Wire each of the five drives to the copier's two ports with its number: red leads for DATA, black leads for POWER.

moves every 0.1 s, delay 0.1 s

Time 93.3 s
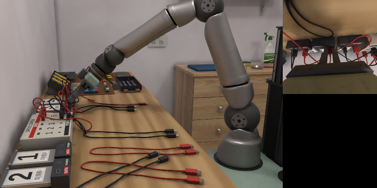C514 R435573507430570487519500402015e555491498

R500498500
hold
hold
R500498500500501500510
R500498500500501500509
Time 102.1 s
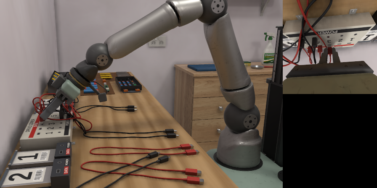C514 R431568448431571486519500402015e552491477

R500512500501500499500
R500515500501500497500
R499517500
R500515500
hold
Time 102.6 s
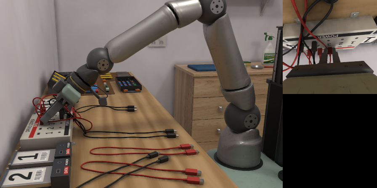C514 R431570448430570486519500402015e551491477

R500510500
R500505500501500497500
R500501500501500498500
R500499500500500499500
R500498500
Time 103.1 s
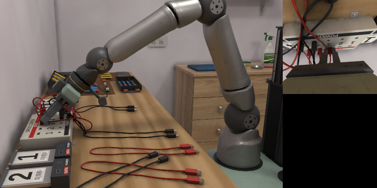C514 R431570448431571486519500402015e551492477

hold
hold
R500498500500500501510
R500498500500500501509
R501499500500500500500
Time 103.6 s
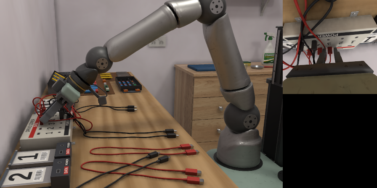C514 R431570448431571486519500402024e551491477

hold
R502497501500500498500
R505490501501500495500
R510480502502501491500
R516471503503501487500
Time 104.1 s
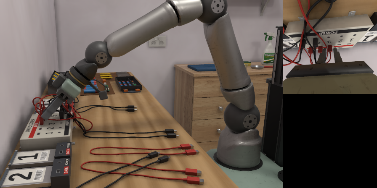C514 R433565448436576488519500402024e553491478

R523468505503501484500
R530472508503501482500
R534480513503502482500
R534489519503502482500
R533495525503501482500
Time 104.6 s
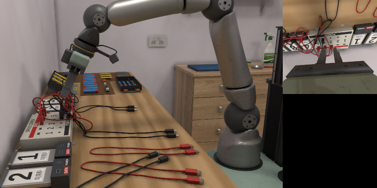C514 R448552453460591493516500401024e558489479

R531501531503501481500
R528504535503502481500
R524507538503502481500
R521510539503501482500
R518511540503501482500
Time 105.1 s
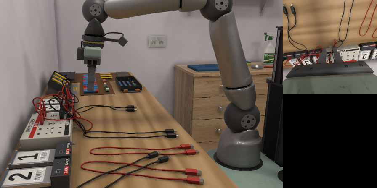C514 R464554473497600499514500401024e556489483

R516512541503502481500
R514513542503502481500
R514513542502501482500
R514514541502501482500
R514515540502501482500
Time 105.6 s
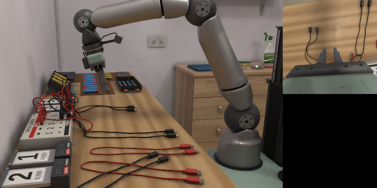C514 R472560494528596503511499401024e547493486

R515516539502501482500e476514515
R516517536502502483500
R517520533502502483500
R516518526502501486500
R512514517501500490500
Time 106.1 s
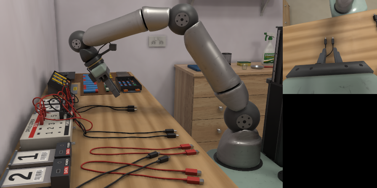C514 R481571515559581504508500400024e533502494

R508508510501500494500
R504505505501500497500
hold
R500500500500500499500
hold
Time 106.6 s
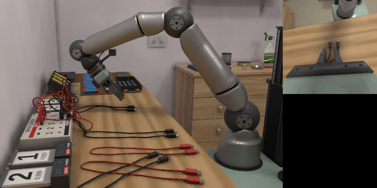C514 R484573517564577505508500400024e531503495

hold
hold
R505504500500501499500
R511508501501502496500
R514511501501503495500
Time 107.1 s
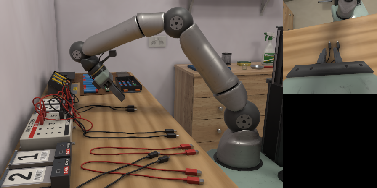C514 R486575518566575504506500400024e531503495

R515512500500503495500
R512512500500502497500
R507512500
R504509500500500499500
R502505500
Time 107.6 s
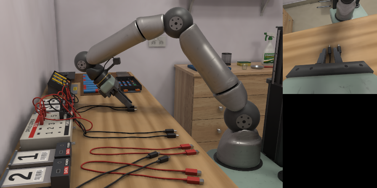C514 R491581518570571503503500400024e531503496

hold
hold
R500500500500500500476
hold
hold
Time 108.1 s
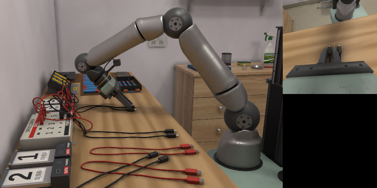C514 R491581518571571503503500400011e530503496

hold
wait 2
R499493500500500504500
R497486500500499507500
R492481500499499512500
R486479501499499515500
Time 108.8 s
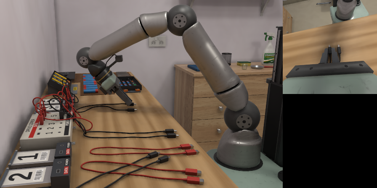C514 R490578518565576503504500400011e533501495

R482479502499498517500
R479483502499498518500
R477485502499498518500
R476485502499498518500
R475487502498498518500
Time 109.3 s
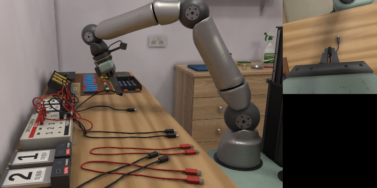C514 R478567519534594503508500400011e544495494

R476488502498499519500
R475490501498499518500
R475491500498498518500
R474493500498498518500
R474494499498498518500
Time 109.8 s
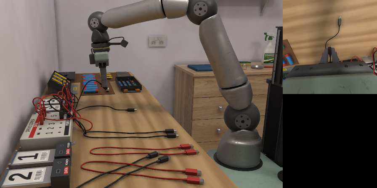C514 R466562519503600500511500401011e549492495

R473496499498498518500
R473497498498498518500
R473499497497498518500
R473501497497498518500
R473503498497499518500
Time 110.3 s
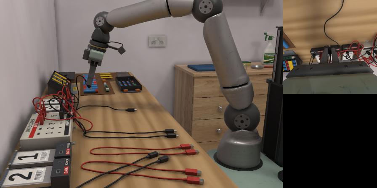C514 R451560518470595495515500401011e554491495

R473504497497498518500
R474506497497498518500
R476508497497498518500
R481512497497499516500
R487515498497499513500
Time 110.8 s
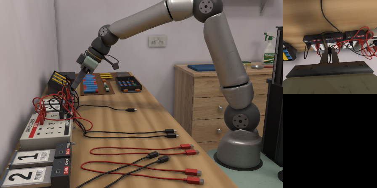C514 R436564517438578488518500402011e554491498

R492513499498499509500
R496509500499499506500
R498505499
R499503499500500501500
hold
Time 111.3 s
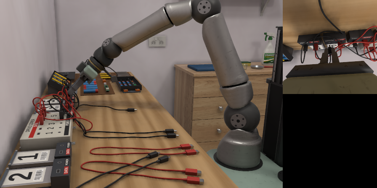C514 R433568516431571486519500402011e554492501

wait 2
R500501500
R500503500
R501506500
R500508500
R500510500
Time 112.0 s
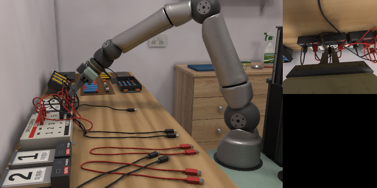C514 R433570516431571486519500402011e554492501

R500512500
R500516500500500498500
R499519500500500496500
R499518500
hold
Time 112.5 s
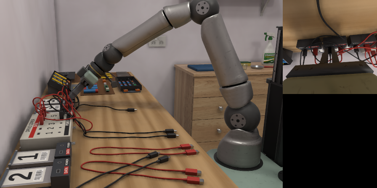C514 R433573516430570487519500402011e552492503

R500510500500500497500
R500505500500500498500
R500501500500500499500
R500498500
hold
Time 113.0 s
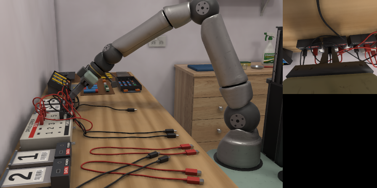C514 R433573516430570487519500402011e553492502

hold
R500498500500500500513
hold
hold
hold
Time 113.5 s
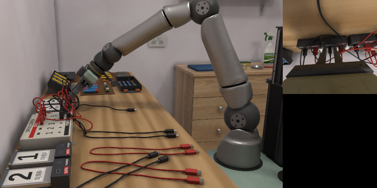C514 R433572516431571487519500402024e553492502

R501500500
R503497500500500497500
R507494501501500494500
R512489502502501489500
R517485503503501484500
